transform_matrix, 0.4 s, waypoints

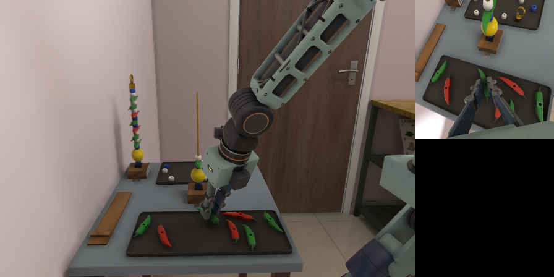R 524 -91 806, 20 -37 -91, -89 -46 0, 14. Camera 598 501 1170, -10 -95 -30, -99 11 0
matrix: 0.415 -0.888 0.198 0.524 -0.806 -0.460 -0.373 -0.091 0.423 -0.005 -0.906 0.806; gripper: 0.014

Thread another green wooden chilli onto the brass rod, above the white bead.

matrix: 0.270 -0.955 0.123 0.512 -0.864 -0.297 -0.407 -0.116 0.425 0.003 -0.905 0.891; gripper: 0.009
